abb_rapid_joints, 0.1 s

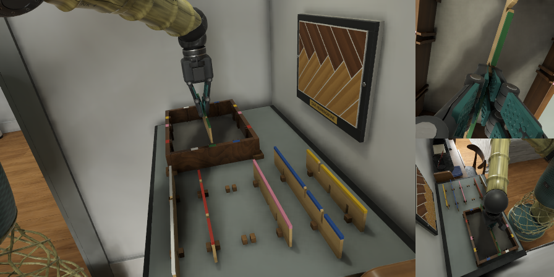R joints 120 3 64 84 -57 -73 -26, 727 199 114, 0 -2 -100, 100 7 0, 4. Torso joints 483. Camera 730 -582 410, 0 89 -45, 99 -6 -13
MoveAbsJ [119.8,3.0,63.7,84.3,-56.5,-73.1,-25.5], vmax, fine, tool0;
g_MoveTo 4.1;
Set_torso [482.6];

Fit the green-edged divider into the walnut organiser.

MoveAbsJ [119.8,3.1,63.7,84.6,-56.8,-72.5,-25.3], vmax, fine, tool0;
g_MoveTo 0.4;
